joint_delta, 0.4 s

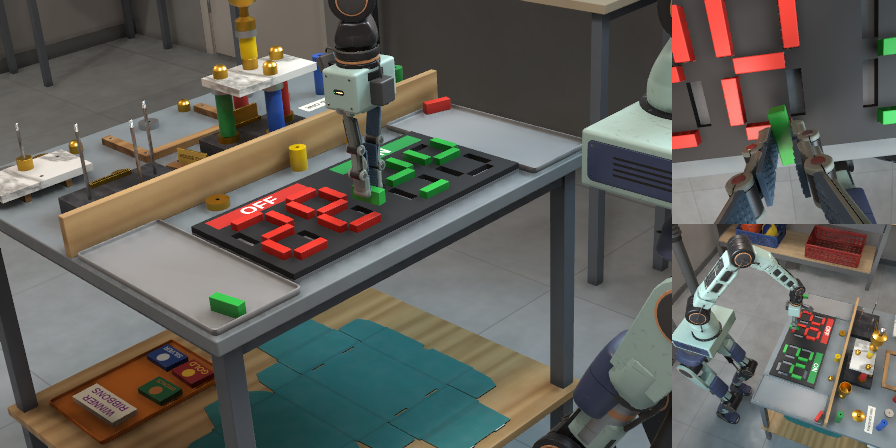R joints -26 34 11 110 -10 37 35, 410 262 85, 0 0 -100, 12 -99 0, 15. Torso joints 373. Base. Camera -705 1305 750, 68 -59 -43, -68 -72 -8

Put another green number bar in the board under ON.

R609459488577507464410493 B500500500
